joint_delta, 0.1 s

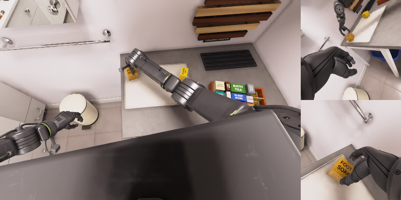R joints 39 -1 -44 53 8 -51 28, 617 6 90, 0 0 -100, 97 22 0, 66, tips 13 0 105, 20 78 106, 6 78 106, -8 34 55, -18 33 50. L joints 4 88 -58 125 1 -13 57, 323 285 140, 8 -6 -99, -78 61 -10, 12, tips 13 -26 105, 20 -52 105, 6 -51 105, -9 -34 56, -18 -33 50. Torso joints 883. Base. Head -12 66. Camera 112 -9 730, 40 -8 -91, -20 -98 0

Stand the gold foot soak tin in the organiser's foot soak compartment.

R503499492488501511507501t500500500i500500500m500500500r500499500l500500500 L500500500499500501500499t500500500i500500500m500500499r500500500l500500500 B500500500 E500500
